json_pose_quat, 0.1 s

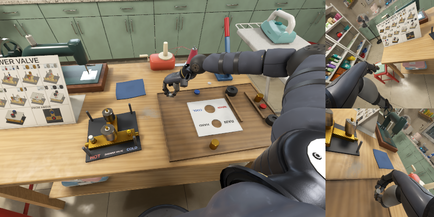R 559 -341 60, 0 0 -100, 85 53 0, 8, tips 16 36 124, 24 60 125, 6 58 125, -10 41 58, -21 40 53. L 291 466 314, 0 0 -100, -98 -18 0, 96, tips 15 12 123, 21 -106 124, 4 -106 125, -13 -107 122, -28 -104 102. Base. Head -30 50. Camera 117 -39 588, 56 -32 -77, -50 -87 0
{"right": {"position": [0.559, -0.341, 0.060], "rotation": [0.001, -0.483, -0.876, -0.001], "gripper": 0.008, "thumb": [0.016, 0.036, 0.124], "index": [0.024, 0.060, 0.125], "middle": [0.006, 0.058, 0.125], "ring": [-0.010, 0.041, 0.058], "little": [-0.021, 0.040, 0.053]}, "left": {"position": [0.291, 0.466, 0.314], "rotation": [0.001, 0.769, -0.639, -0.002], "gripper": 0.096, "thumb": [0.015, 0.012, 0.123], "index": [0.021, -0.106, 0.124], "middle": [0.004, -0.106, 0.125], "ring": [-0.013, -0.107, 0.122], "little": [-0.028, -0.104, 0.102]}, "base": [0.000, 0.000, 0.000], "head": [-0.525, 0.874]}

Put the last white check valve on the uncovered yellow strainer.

{"right": {"position": [0.542, -0.292, 0.069], "rotation": [0.002, -0.483, -0.876, -0.001], "gripper": 0.000, "thumb": [0.016, 0.047, 0.120], "index": [0.023, 0.055, 0.123], "middle": [0.006, 0.052, 0.123], "little": [-0.021, 0.040, 0.052]}}
